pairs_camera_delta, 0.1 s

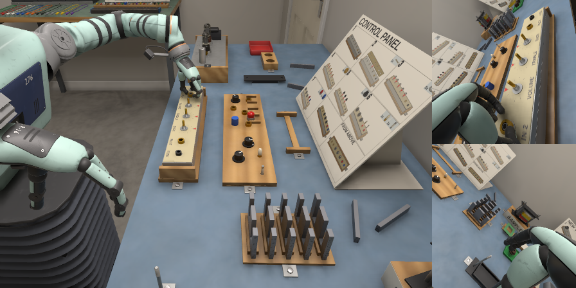R -162 69 352, 1 81 59, 100 0 -2, 81, tips 13 -10 103, 18 89 104, 3 90 105. L -75 -143 904, 1 81 59, -73 -40 56, 13, tips 14 -21 91, 14 -56 92, 5 -37 62. Base. Camera 457, -1 -81 -59

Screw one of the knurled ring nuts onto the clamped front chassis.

R: position x=+3 y=+0 z=+2 rotation rx=+0.0 ry=-0.1 rz=+0.1 | L: position x=+14 y=-10 z=+15 rotation rx=-0.1 ry=-8.1 rz=-5.8 grip=-1 thumb thumb_x=+0 thumb_y=-1 thumb_z=+0 index index_x=+0 index_y=-1 index_z=+0 middle middle_x=+0 middle_y=+0 middle_z=-1
